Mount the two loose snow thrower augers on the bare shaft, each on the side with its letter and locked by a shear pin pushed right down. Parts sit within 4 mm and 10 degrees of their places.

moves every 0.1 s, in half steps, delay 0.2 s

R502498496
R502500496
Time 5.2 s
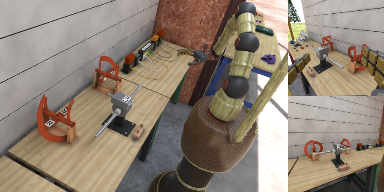C538 R595665585408507461460496592132e656568561

R503512498e496518505
R502526499e495534504
R502540496e496546505
R502546496e497552510
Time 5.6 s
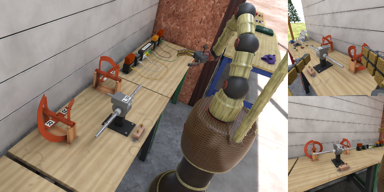C538 R595668585408507461460496592132e656569562

R503546498e497552510
R502542499e496548505
R502538496e497544502
R502536496e497544502
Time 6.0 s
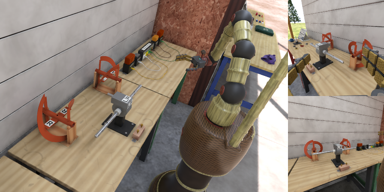C538 R595679585408507461460497592132e656581563

R502538496e496546505
R502538499e496546505
R502538499e496544505
R502536496e497542502
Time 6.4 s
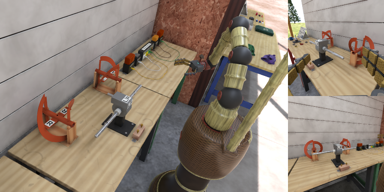C538 R595688585408507461460496592132e656590563

R502536496e497542502
R502532496e496540501
R502522499e495534496
R502508499
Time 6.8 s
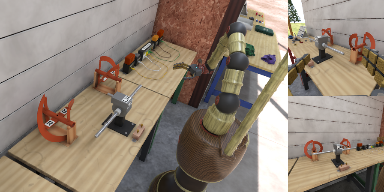C538 R595696584408507461460496592132e656598562

hold
hold
hold
R502500496
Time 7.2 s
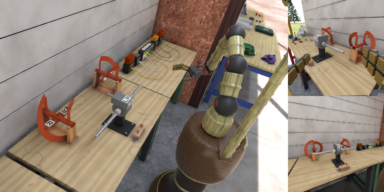C538 R595697585408507461460496592132e656600561

hold
B506499500
B516497500
B527496500
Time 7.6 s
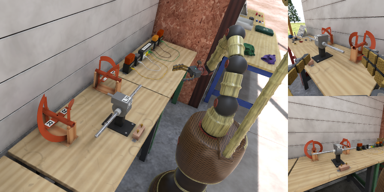C538 R595697585408507461460496592132e655600562

B533495500
B534495500
B529496500
B518497500
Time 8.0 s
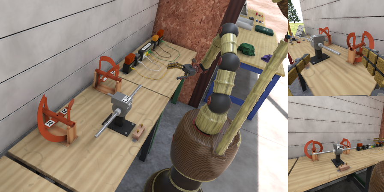C538 R584698589408507461460497592132e646600565

hold
hold
hold
hold
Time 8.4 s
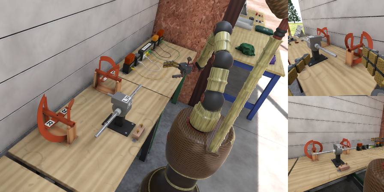C538 R578698591408507461460496592132e639600568

hold
hold
hold
R497498500505496496460
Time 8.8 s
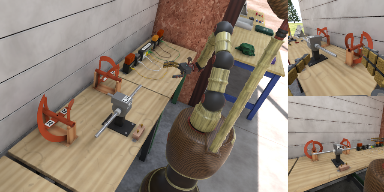C538 R578698591408507461460497592132e638600568

R491498502511494491460
R484498505519490485460
R480498507525486483500
R479496511528484481460
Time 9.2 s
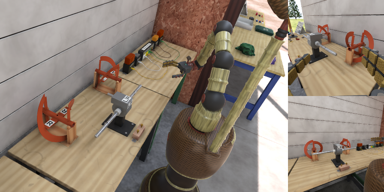C538 R576698592411515457456492589130e636598566

R477498515530484480460
R474498515531482481460
R470498513531480484460
R464500512530480487460
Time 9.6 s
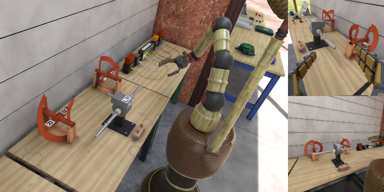C538 R571698595420537452443481580098e629592561

R460502513531478491460
R454500515529476495465
R449502516527474499500
R445504514525472506500
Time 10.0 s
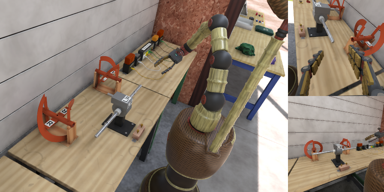C538 R563699598431552450431471566065e623589558

R443506514523470510500
R441506512520470513500
R439504512518470514500
R439504509518470517500
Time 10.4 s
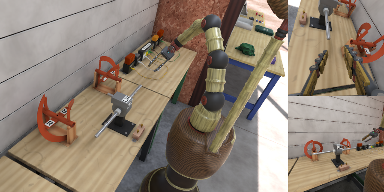C538 R551701602440558445420458543044e615592560

R439504509516470518500
R439504509515470519500
R440504508513470520500
R440504508514472522500
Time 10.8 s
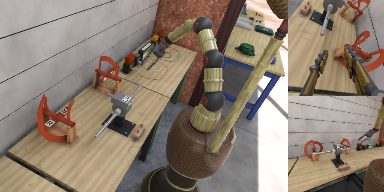C538 R535702605448558438419443514044e603601567

R440504508514472522500
R442504507514472522500
R442504507514472522500
R442504504516472521500
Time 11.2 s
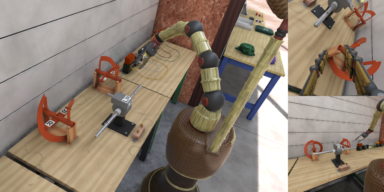C538 R522704607453557433429431491044e594610571

R442504504516472521500
R442502504516472521500
R444502505517472519500
R447504503519472518500
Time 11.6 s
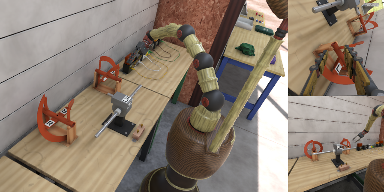C538 R509706609460558429444423468044e585619574

R447502500521472517500
R450500501522474516500
R456498501521478514500
R468498502516484511500
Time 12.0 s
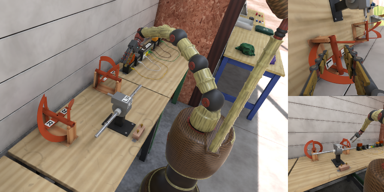C538 R497707610467564431463424447044e576627574

R482500499511490504500
R492496499505496504500
hold
hold
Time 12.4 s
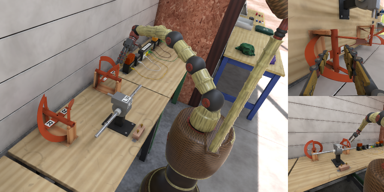C538 R492707611470568433472427438044e572630574

hold
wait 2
R504496495
R505494494
hold
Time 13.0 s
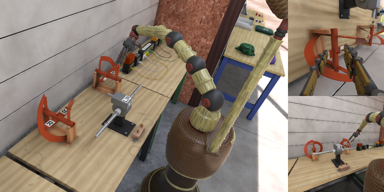C538 R492707610470568433472427438044e572630574

R504494495
hold
hold
R497512490
R490530480502498499500
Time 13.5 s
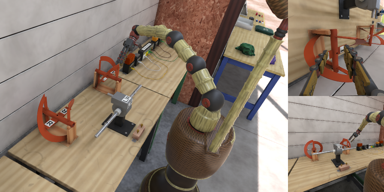C538 R492707610470568433472427438044e573629573

R484548462
R480556447
R481556439
R482548441
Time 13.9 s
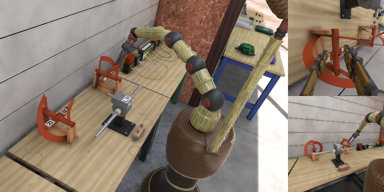C538 R489715605471569433472427437044e570630571

R488542451
R492534460500500500492
R495524471
R498518474
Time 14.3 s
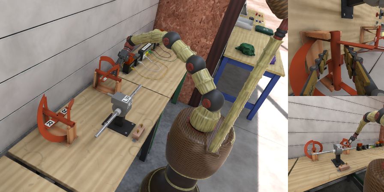C538 R486725594471569433472427437044e567629568

R499508486
hold
hold
R502494496500500500464
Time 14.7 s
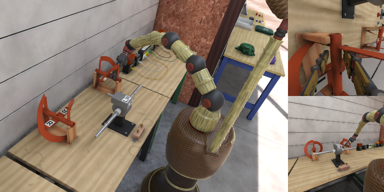C538 R484730590471568433472427437036e566630566

R502496496
hold
hold
hold
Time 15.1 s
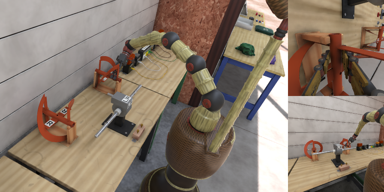C538 R484730590471568433472427437029e566629566

hold
hold
hold
R502474496502502503500
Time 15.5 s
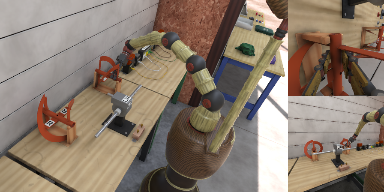C538 R484730590471569433472427437029e566629566

R501450494502504506500
R496412488502506506500
R494388479504502509500
R490372470
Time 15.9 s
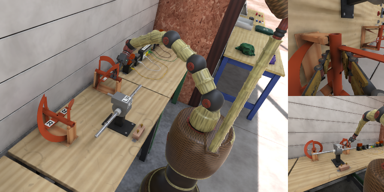C538 R484725589469569434470427438029e568623563

R485378461
R479390450499500506500
R475402438496502505500
R470414422492504506500
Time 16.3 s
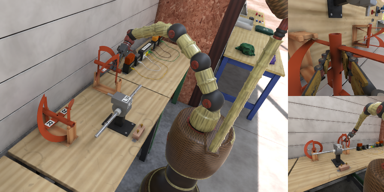C538 R481702582468570436470428437029e571608554

R471428409489506509500
R469444400489508509500
R468452399490508507500
R467458397493508508500
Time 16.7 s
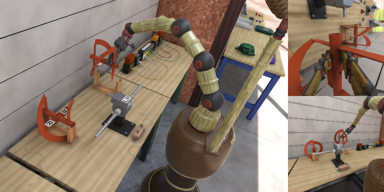C538 R475687564464564433469424443029e573598543

R465464396495510506500
R467468394498510507500
R468472393498510507500
R468476393499510506500
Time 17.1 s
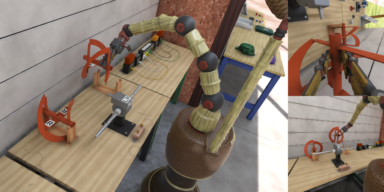C538 R467680542458560432466420450029e574590531

R468478393499510506500
R470480392501512504500
R473482392501512504500
R473482392502512506500
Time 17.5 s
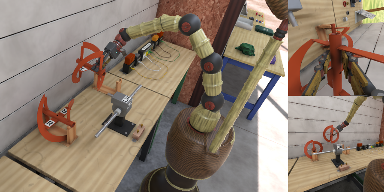C538 R459677519452559435462419454029e576585518

R473486392502512506500
R474488394504514505500
R476490393502514503500
R476490393502516503500
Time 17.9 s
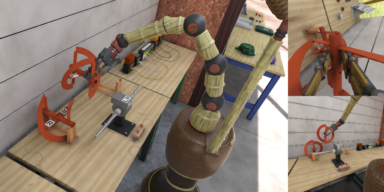C538 R453676495446560440457420458029e579581506

R477492394504516505500
R475494395504516505500
R477498394504518505500
R477502394504520505500
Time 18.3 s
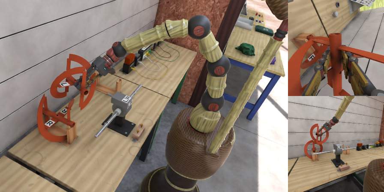C538 R447677471440561448452421463029e580579495

R480504395504522505500
R481510396504524505500
R484516397504526502500
R491524399506528501500
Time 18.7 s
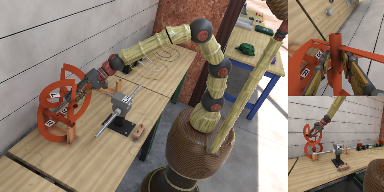C538 R442680448432562460446421471029e579581483

R494528404506530501500
R507536411506532501500
R516542422506536501500
R525548433504536499500
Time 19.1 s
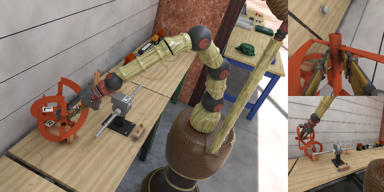C538 R439688426427564478438423483029e575585469

R531552441504536499500
R535556450504534499500
R543560457504534499500
R545562463504536499500
